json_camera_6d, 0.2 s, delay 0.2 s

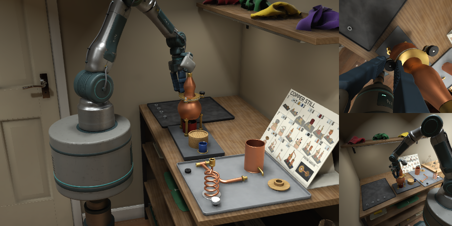R 63 -114 1954, 13 97 22, 61 10 -78, 24. Base. Camera 825, -2 -93 -36
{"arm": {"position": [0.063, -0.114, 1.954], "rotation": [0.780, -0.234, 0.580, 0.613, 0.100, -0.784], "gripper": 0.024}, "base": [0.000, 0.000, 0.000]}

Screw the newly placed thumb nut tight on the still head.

{"arm": {"position": [0.057, -0.113, 1.952], "rotation": [0.991, -0.055, 0.118, 0.126, 0.191, -0.974], "gripper": 0.015}, "base": [0.000, 0.000, 0.000]}
